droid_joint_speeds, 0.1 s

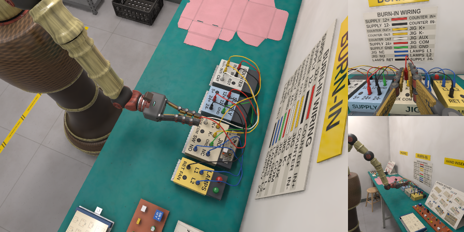R joints 29 38 89 33 161 69 6, 719 -284 156, 98 -20 -4, -20 -98 0, 10. Torso joints 404. Base. Camera 711 -587 895, -8 38 -92, 99 11 -5

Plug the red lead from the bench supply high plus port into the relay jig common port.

[-0.01, 0.47, -0.21, -0.25, 0.01, 0.01, -0.01, 1.00, -0.004, 0.000, 0.000, 0.00]
